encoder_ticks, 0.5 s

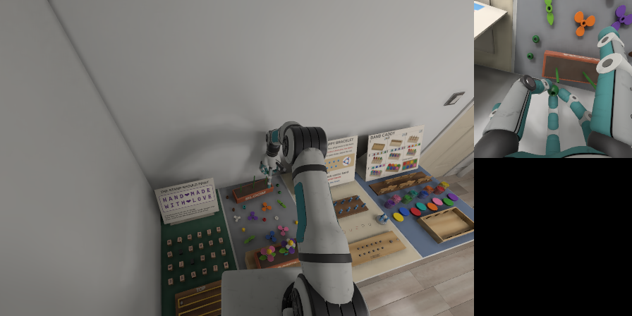R joints 3 63 70 0 47 -67, 715 -33 157, 0 0 -100, 44 90 0, 16, tips 0 -16 146, 99 -32 140, 10 13 146, -9 13 146, -100 -33 139. Torso joints 824. Base. Camera 24 183 1009, 69 -4 -73, -5 -100 0
2082,2760,2849,2049,2582,1287,16,0,-16,146,99,-32,140,10,13,146,-9,13,146,-100,-33,139,824,0,0,2048

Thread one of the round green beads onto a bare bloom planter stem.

2075,2755,2870,2050,2565,1292,1,0,-13,145,100,-33,139,8,11,145,-8,11,145,-100,-33,139,824,0,0,2048
